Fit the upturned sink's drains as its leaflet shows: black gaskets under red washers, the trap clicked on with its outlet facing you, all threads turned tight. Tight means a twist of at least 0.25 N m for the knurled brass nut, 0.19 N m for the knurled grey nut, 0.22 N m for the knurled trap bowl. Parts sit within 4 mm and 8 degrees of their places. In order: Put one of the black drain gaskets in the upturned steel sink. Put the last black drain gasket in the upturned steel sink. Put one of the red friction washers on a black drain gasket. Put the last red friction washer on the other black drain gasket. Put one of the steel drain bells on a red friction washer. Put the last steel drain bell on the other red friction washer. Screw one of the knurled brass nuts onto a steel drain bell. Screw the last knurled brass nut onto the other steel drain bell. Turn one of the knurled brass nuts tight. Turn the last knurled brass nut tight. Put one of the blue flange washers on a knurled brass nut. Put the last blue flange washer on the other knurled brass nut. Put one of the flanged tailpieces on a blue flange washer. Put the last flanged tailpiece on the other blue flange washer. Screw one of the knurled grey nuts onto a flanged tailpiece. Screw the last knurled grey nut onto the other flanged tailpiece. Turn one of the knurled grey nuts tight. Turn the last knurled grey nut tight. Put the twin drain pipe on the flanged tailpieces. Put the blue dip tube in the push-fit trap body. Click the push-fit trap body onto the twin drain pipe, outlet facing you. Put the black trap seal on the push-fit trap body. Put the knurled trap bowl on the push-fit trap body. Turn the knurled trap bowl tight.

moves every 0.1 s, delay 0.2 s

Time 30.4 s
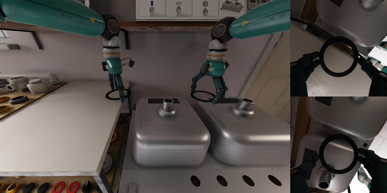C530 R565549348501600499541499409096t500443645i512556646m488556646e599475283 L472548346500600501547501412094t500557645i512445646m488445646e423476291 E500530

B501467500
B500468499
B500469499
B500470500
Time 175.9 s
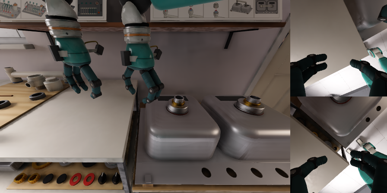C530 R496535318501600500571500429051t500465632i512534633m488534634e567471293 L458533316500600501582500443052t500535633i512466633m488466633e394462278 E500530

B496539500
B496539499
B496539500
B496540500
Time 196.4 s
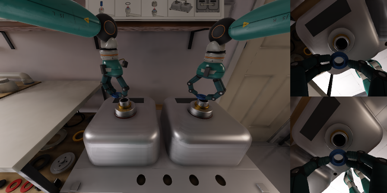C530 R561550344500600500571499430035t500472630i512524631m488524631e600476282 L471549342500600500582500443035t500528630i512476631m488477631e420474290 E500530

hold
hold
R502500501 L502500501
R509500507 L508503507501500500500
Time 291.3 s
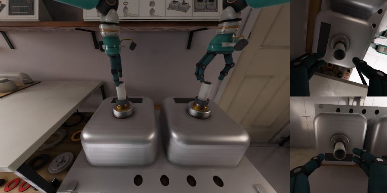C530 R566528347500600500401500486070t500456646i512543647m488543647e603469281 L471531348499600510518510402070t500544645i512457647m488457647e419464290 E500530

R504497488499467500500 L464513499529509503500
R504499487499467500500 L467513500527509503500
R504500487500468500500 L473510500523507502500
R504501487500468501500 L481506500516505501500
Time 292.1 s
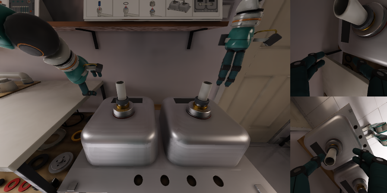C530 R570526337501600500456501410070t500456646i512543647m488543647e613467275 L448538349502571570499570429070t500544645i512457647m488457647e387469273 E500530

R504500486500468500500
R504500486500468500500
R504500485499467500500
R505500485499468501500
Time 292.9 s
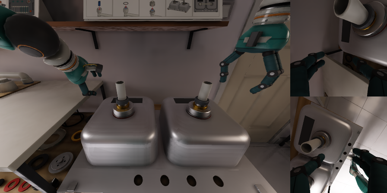C530 R574526323500600500556500417070t500456646i512543647m488543647e622465264 L448539349501571570499570429070t500544645i512457647m488457647e387469273 E500530

R504500486499468500500
R504501487499468500500
R504504489500468500500
R502507492500469500500e504497494
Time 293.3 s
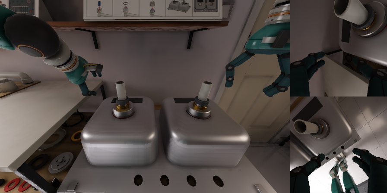C530 R576526317501600500589500454070t500456646i512543647m488543647e626464260 L448539349501571570499570429070t500544645i512457647m488457647e387469273 E500530

R501508496499474500500
R500506499499482500500
R500505500500491500500
hold
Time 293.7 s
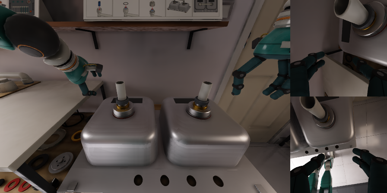C530 R577529314501600500600499494070t500456646i512543647m488543647e627464259 L448539349501571570499570429070t500544645i512457647m488457647e387469273 E500530

hold
hold
hold
B500502500
B500504500
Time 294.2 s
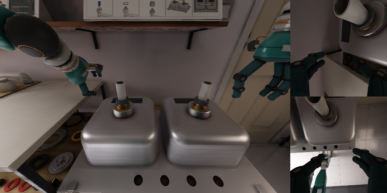C530 R577529314501600501600499499070t500456646i512543647m488543647e627464259 L448539349501571570499570429070t500544645i512457647m488457647e387469273 E500530

B500506500
B500507500
B500509500
B501511500
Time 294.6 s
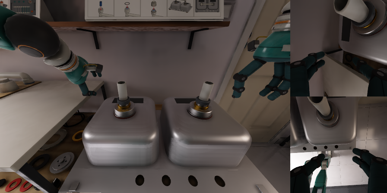C530 R577529314501600501600499499070t500456646i512543647m488543647e627464259 L448539349501571570499570429070t500544645i512457647m488457647e388469273 E500530

B501513500
B500514500
B500516500
B501517500
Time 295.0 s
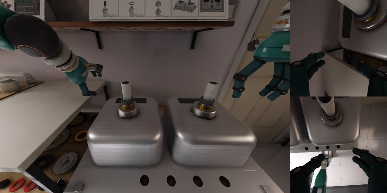C530 R577529314501600500600499498070t500456646i512543647m488543647e627464258 L448539349501571570499570429070t500544645i512457647m488457647e387469272 E500530

B501519500
B500521500
B500522500
R500499499 B501523500
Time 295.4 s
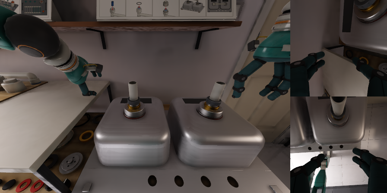C530 R577530314501600500600499498070t500456646i512543647m488543647e627464258 L448539349501571570499570429070t500544645i512457647m488457647e387469272 E500530

B501525500
B501527500
B501528500
B501529500
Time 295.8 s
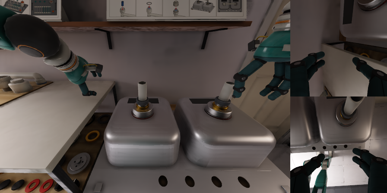C530 R577529314501600500600499498070t500456646i512543647m488543647e627464258 L448539349501571570499570429070t500544645i512457647m488457647e387469272 E500530

B501530500
B501531500
B501532500
B501533500
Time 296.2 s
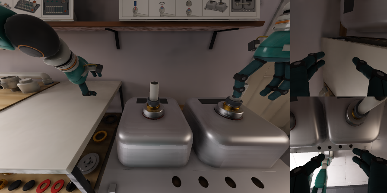C530 R577529314501600501600499498070t500456646i512543647m488543647e627464258 L448539349501571570499570429070t500544645i512457647m488457647e387469273 E500530

B501535500
B501536499
B501536499
B501537500
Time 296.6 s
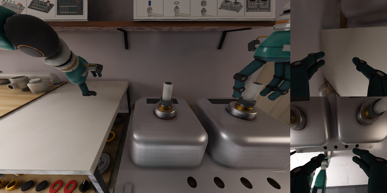C530 R577529314501600501600499498070t500456646i512543647m488543647e629464259 L448539349501571570499570429070t500544645i512457647m488457647e389469272 E500530

B501538500
B501538500
B501539500
B501539500
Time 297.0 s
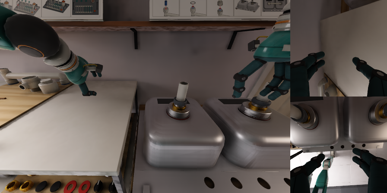C530 R577529314501600501600499498070t500456646i512543647m488543647e627464258 L448539349501571570499570429070t500544645i512457647m488457647e387469273 E500530

B501540500
B501540500
B501540500
B501541500
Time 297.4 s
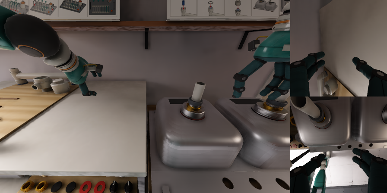C530 R577529314501600501600499498070t500456646i512543647m488543647e629464258 L448539349501571570499570429070t500544645i512457647m488457647e389469272 E500530

B501541500
B501541500
B501540500
B502540500
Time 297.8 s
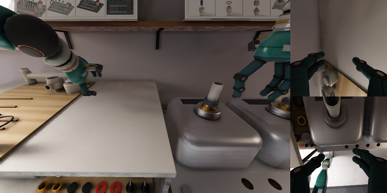C530 R577529314501600501600499498070t500456646i512543647m488543647e627464258 L448539349501571570499570429070t500544645i512457647m488457647e387469273 E500530

B502540500
B501540500
B501540500
B501539500
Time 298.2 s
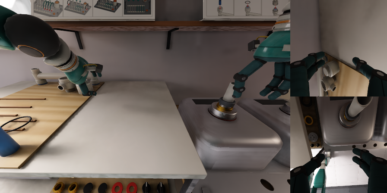C530 R577529314501600501600499498070t500456646i512543647m488543647e629464258 L448539349501571570499570429070t500544645i512457647m488457647e389469272 E500530

B501539500
B501538500
B501537500
B501537500
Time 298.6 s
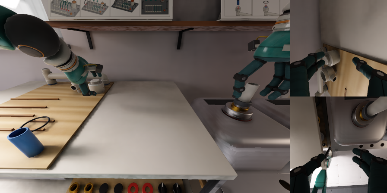C530 R577529314501600501600499498070t500456646i512543647m488543647e629464258 L448539349501571570499570429070t500544645i512457647m488457647e389469272 E500530

B501536499
B501535499
B501534500
B501533500
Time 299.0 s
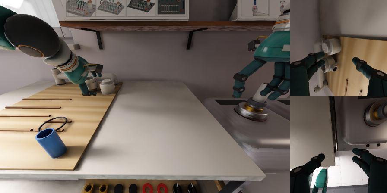C530 R577529314501600501600499498070t500456646i512543647m488543647e627464258 L448539349501571570499570429070t500544645i512457647m488457647e387469273 E500530

B501532500
B501531500
B501530500
B501528500
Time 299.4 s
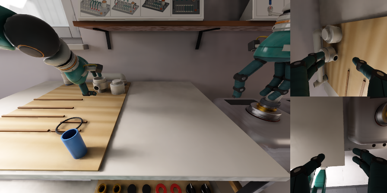C530 R577529314501600501600499498070t500456646i512543647m488543647e627464258 L448539349501571570499570429070t500544645i512457647m488457647e387469273 E500530

B501527500
B501526500
B500524500
B500523500
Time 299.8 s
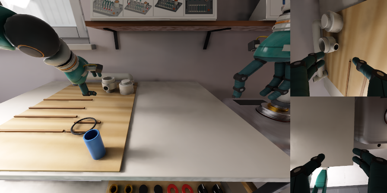C530 R577529314501600501600499498070t500456646i512543647m488543647e628464258 L448539349501571570499570429070t500544645i512457647m488457647e389469272 E500530

B501522500
B501520500
B501518500
B500517500
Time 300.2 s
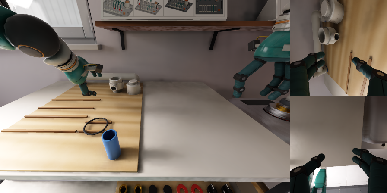C530 R577529314501600501600499498070t500456646i512543647m488543647e628464259 L448539349501571570499570429070t500544645i512457647m488457647e388469273 E500530

B500515500
B500513500
B501512500
B501510500
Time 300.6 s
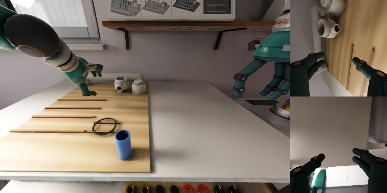C530 R577529314501600501600499498070t500456646i512543647m488543647e627464259 L448539349501571570499570429070t500544645i512457647m488457647e387469273 E500530

B500508500
B500506500
B500505500
B500503500
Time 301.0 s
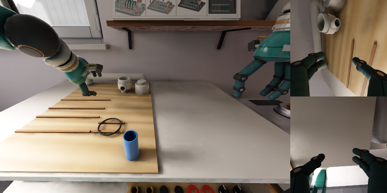C530 R577529314501600501600499498070t500456646i512543647m488543647e627464259 L448539349501571570499570429070t500544645i512457647m488457647e387469273 E500530

hold
hold
hold
L501500512t500499500
